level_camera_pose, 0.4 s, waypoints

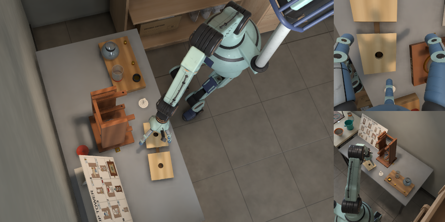R 199 1845 508, -13 96 -24, -93 -4 36, 142, tips 0 -81 147, 70 40 147, -70 40 147. Base. Camera 1945, 13 94 32, 99 -14 0
R550961377487596476407496536142t500500500i500500500m500500500 B500500500

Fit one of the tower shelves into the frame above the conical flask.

R559959378496600499406497535142
